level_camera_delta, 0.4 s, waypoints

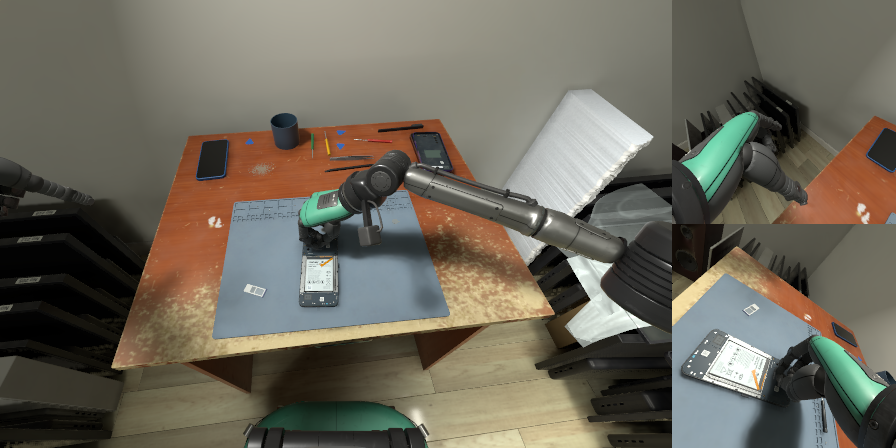R -33 475 311, -3 100 1, -99 -3 14, 0, tips 16 47 122, 22 54 122, 5 43 115, -9 33 67, -20 34 62. L -407 285 275, 8 88 47, 97 4 -24, 72, tips 15 12 123, 16 -105 124, 6 -45 77, -11 -40 72, -21 -38 70. Base. Head 0 44. Camera 1258, 0 80 60, 100 0 0

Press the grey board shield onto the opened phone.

R500498500500500500515t499480503i500513503m499520510r497518543l496521538 L500500500500500500491t500492501i500507501m501501498r500500495l501499491 B500500500 E500500
